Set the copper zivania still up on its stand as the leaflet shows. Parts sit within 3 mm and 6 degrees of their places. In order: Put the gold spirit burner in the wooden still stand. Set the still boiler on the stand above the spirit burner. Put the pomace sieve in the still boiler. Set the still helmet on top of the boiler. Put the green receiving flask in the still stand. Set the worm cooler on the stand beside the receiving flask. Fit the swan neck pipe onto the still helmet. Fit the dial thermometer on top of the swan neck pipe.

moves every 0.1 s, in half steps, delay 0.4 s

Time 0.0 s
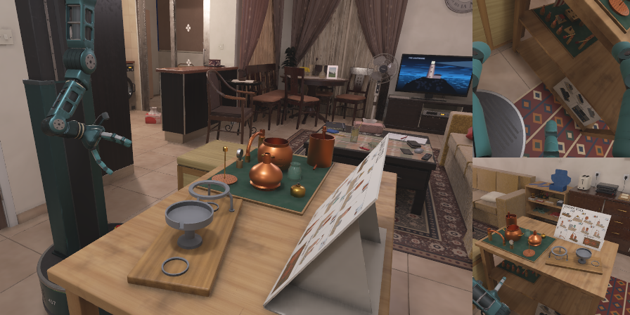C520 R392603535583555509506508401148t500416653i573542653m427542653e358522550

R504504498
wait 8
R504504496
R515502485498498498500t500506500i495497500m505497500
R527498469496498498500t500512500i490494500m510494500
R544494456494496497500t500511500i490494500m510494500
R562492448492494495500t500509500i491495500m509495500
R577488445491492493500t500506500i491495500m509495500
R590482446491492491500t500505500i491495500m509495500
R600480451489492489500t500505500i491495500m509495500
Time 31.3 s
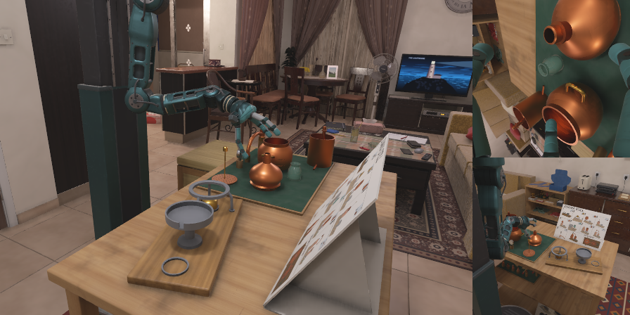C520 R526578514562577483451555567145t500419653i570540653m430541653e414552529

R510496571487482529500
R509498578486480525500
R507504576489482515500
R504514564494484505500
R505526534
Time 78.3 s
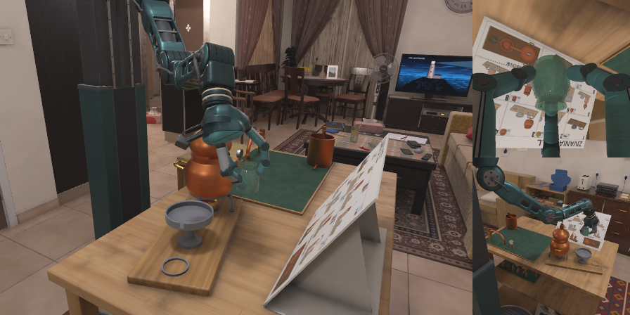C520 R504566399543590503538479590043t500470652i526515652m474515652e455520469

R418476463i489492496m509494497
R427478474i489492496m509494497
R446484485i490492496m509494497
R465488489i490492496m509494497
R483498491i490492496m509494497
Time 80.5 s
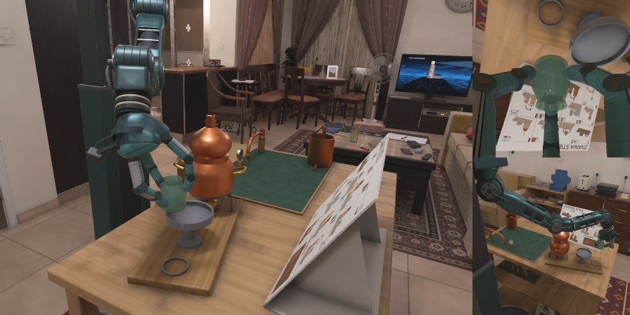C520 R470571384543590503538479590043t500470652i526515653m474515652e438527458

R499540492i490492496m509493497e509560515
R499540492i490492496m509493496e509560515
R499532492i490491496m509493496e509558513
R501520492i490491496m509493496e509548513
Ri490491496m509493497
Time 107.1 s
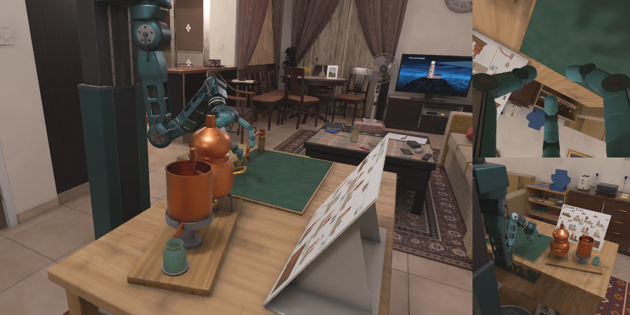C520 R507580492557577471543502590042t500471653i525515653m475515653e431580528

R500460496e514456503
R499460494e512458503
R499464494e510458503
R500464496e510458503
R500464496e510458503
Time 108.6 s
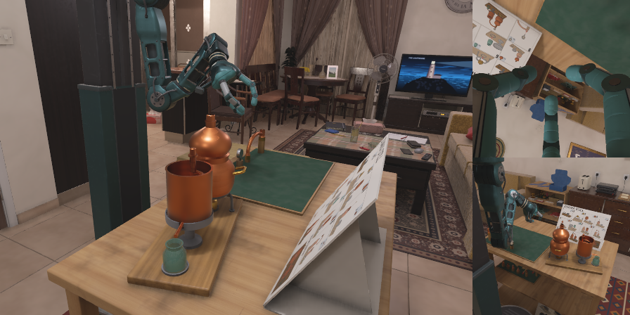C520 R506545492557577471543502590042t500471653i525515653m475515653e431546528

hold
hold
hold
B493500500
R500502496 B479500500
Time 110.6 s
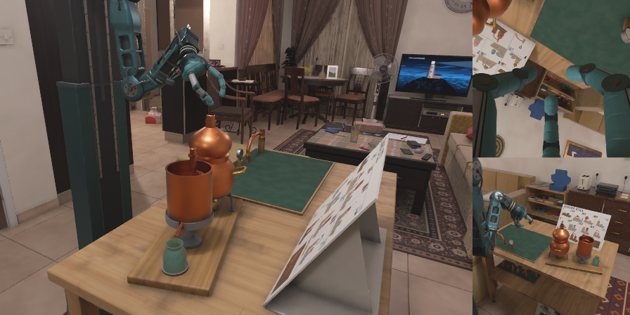C520 R480543506557577471543503590042t500471653i525515653m475515653e404543542

R542546567509484511500
R545542578511480511500
R548534586511478507500
R550522590510478501500
R550508592510478499500
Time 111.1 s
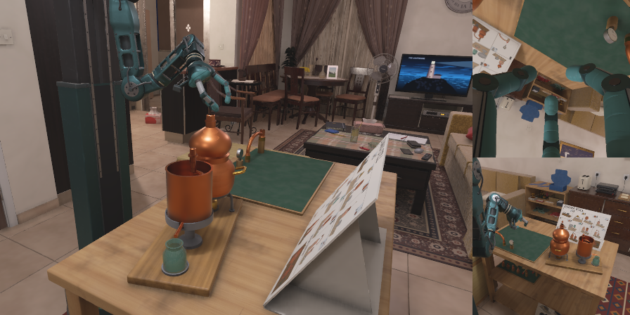C520 R488552519556580479536500593042t500471653i525515653m475515653e405543543

R550500592508478499500
R550504592504478502500
R550512590500480504500
R550524586491484511500
R547532578482488520500
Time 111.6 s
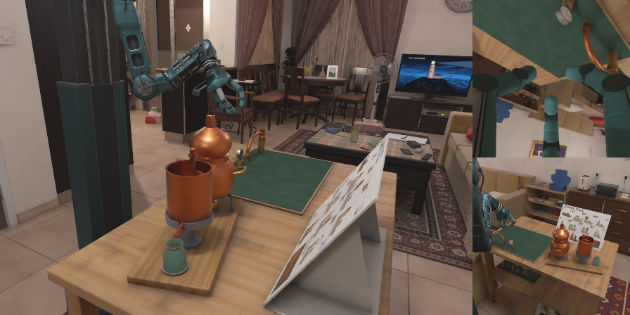C520 R501557544556583496517493598042t500471653i525515653m475515653e415542547

R540538569476492526500
R535542557476492526500
R532550543480492520500
R529554532485494513500
R519548514491496507500
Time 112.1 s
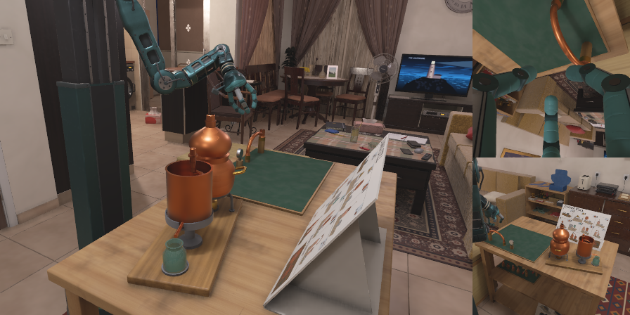C520 R514563567544590493504506600042t500471653i525515653m475515653e431536558

R510534499
R503518494
R499506494
hold
hold
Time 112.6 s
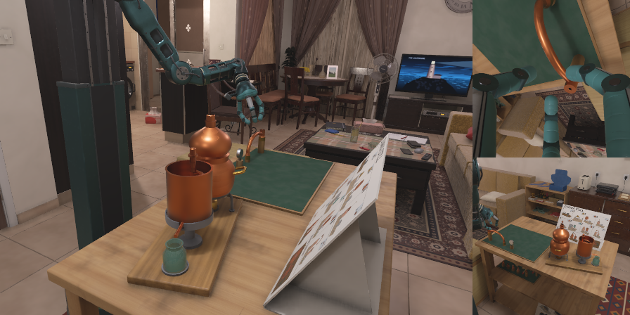C520 R520576575534592482498520598042t500471653i525515653m475515653e440529566

hold
hold
R496498498
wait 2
R498500496
hold
R500502496500500502500
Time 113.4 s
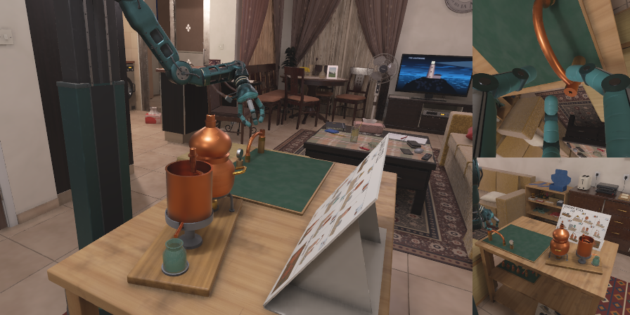C520 R521576575534592483498519598042t500471653i525515653m475515653e440529566

R501514494
R505528492
R509540489502502502500
R513544489
R509534489500500500500
R503522492
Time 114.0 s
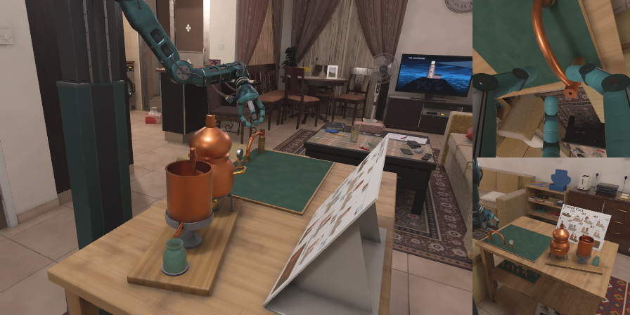C520 R521578575533593483498519598042t500471653i525515653m475515653e441528566

R499510494
hold
hold
Rt500504500i497498500m503498500
Rt500506500i495497500m505497500
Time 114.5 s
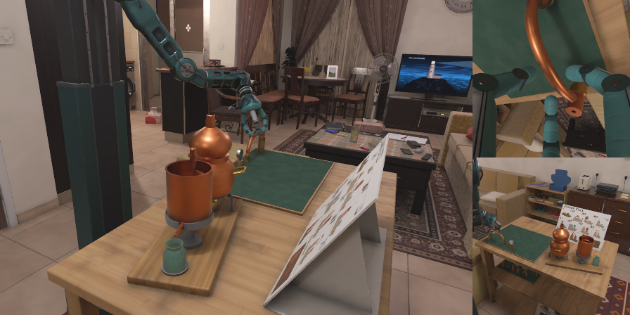C520 R524587573533593483498519598042t500471653i525515653m475515653e445526567

Rt500506500i495497500
Rt500506500i495497500m505497500
Rt500506500i495497500m505497500
Rt500506500i495497500m505497500
Rt500506500i495497500m505497500
Rt500506500m505497500
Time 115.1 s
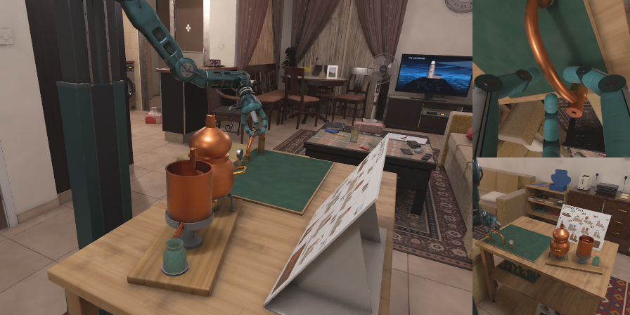C520 R524587573533593483498519598031t500477653i521512653m479512653e445526567

Rt500500499i499499499m505497499
Rt500504498i494496497m504498498
Rt500509495i487492493m509495494
Rt500513494i482490490m513493492
Rt500511495
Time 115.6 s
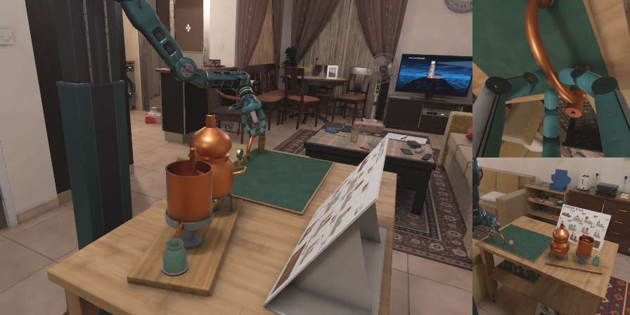C520 R524587573533593483498519598019t500484654i517510654m485509653e445526567

Rt500508496i481489489
Ri482490490m510495495
Rm510495495
Ri481489490m510496495
R496498496i481489489m511496494
R496486496m511496494
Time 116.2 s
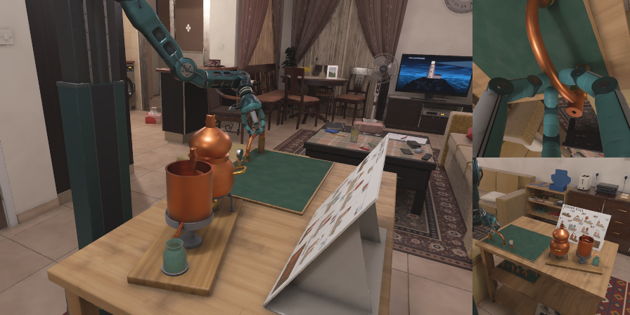C520 R524587573533593483498519598011t500490650i517510653m489506650e445526567

R496470496t500508496m512493493
R497452494
R499444490
R510442475
R522442454500498500500
R530448429
R532456411500496500500
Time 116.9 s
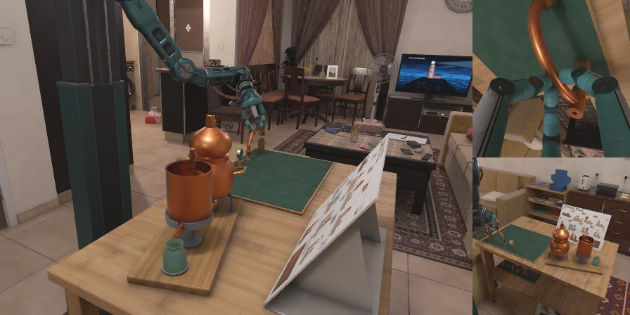C520 R525578573533593483498519598009t500492649i517510653m491505650e444527566

R527462399500494500500
R517464396502494500500
R507466395500494500500
R501466394500494500500
R495470394500496498500
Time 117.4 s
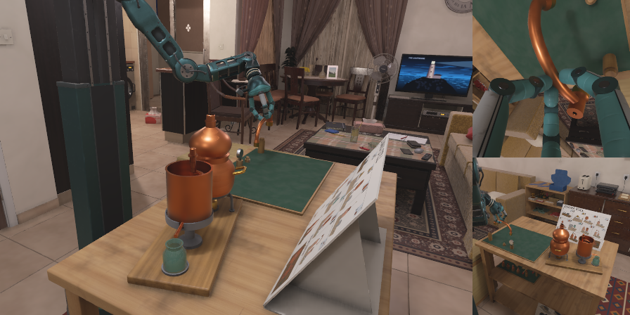C520 R532565554533593484495519598009t500492649i517510653m491505650e448526558

R491470394500496498500
R487472393500494500500
R481474393500494500500
R477474394500494500500
R473474394
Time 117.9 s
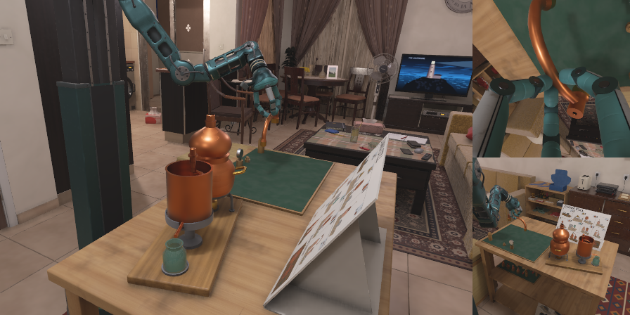C520 R533556526534593486490518598009t500492649i517510653m491505650e447528545

R471476394498496500500
R469478394498494500500
R467478396500494500500
R465476397500494500500
R461476397500494498500
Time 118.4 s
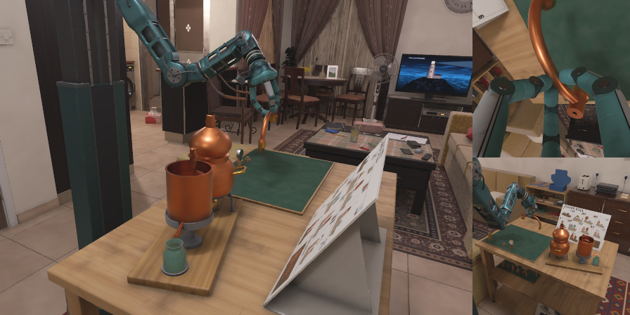C520 R528550501535593488485518597009t500492649i517510653m491505650e446529534

R457474399500496498500
R455472404500496500500
R452472406498494500500
R446472406498494500500
R442468411500494500500
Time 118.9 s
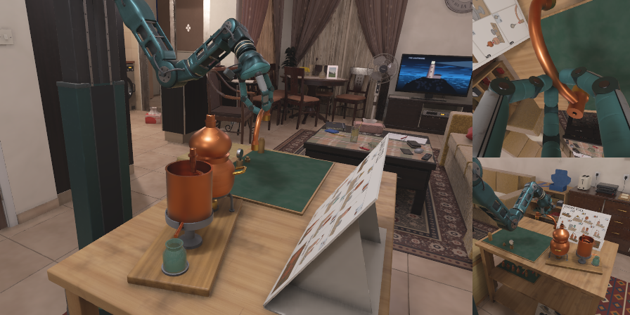C520 R518542471536593490479518596009t500492649i517510653m491505650e442527517

R436466415500494500500
R431464422500494500500
R424462432i480489489m511495494
R421462443500496500500m511495494
R424474454m511495494
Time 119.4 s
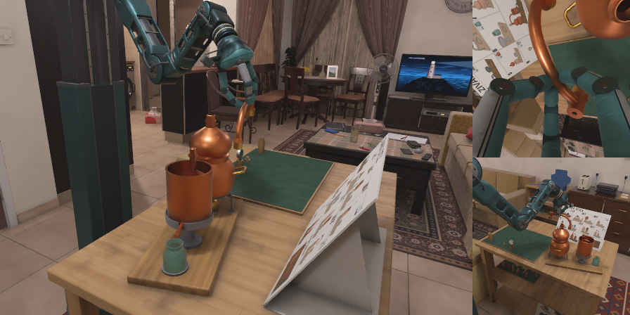C520 R505534449536593491475519595009t500492649i517510653m491505650e439523506

R435488468500498502500m511495493
R460510483m511495493
R483524493m511496493
R496522496m511496494
R502510496m511496494
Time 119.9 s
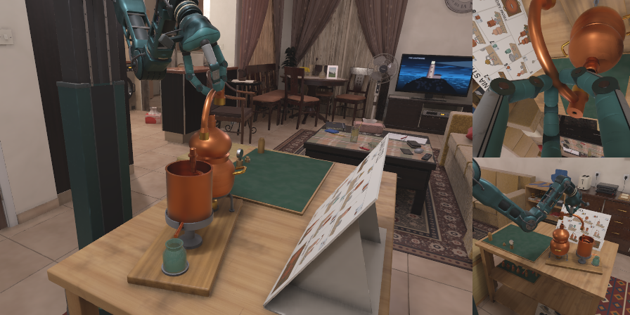C520 R484525434537593493471519594008t500492649i517510653m491505650e429520492

Rm511496494
Rm511496494
Rm511496494
Rm511496494
Rm511496494
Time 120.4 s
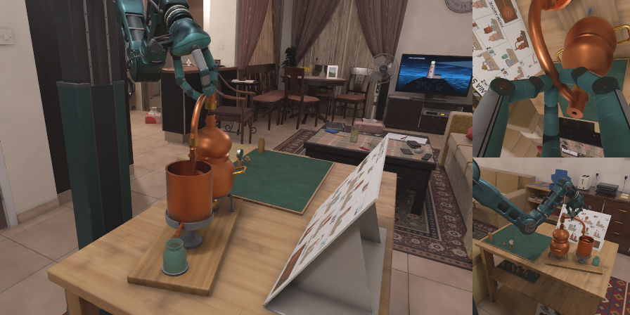C520 R482529433536593493471518594008t500492649i517510653m491505650e427521493

R502504496i480489489m511496494
Ri480489489m511496494
Ri480489489m511496494
Rm511496493
Rm511496493
R498504498498498498500i479489489m511496494
R498506498496500498500m511496494
